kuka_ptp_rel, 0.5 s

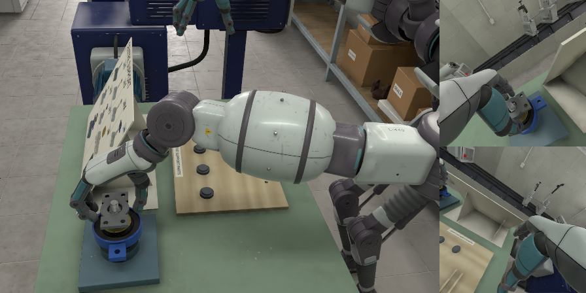R joints 120 41 -69 116 66 -98 68, 693 -85 1198, 0 0 -100, 100 0 0, 119, tips 21 -14 152, 30 130 154, 6 130 155. L joints 121 54 -93 75 76 -56 28, 929 435 1044, 2 0 -100, -100 -3 -2, 66, tips 22 -15 153, 30 -102 155, 6 -101 154. Torso joints 434. Base. Camera 842 1037 1658, -15 -78 -61, -99 14 5

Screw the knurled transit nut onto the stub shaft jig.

L: PTP_REL {A1 0.31, A2 -0.02, A3 0.26, A4 -0.03, A5 0.14, A6 -0.51, A7 -0.19}
L: GRIP(70.6)
L: SET_thumb({thumb_x -0.8, thumb_y -1.6, thumb_z 0.7})
L: SET_index({index_x 0.0, index_y 1.3, index_z 0.8})
L: SET_middle({middle_x -1.1, middle_y 0.1, middle_z 0.0})
